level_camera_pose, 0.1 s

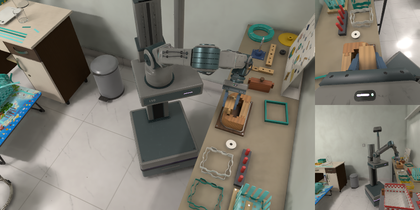R 293 1007 759, -27 72 -64, -92 1 40, 43. Base. Camera 1104, -5 79 61, 100 6 0
R573752440473572436408501540043 B500500500

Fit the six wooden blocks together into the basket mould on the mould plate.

R573755440473572436408501540033
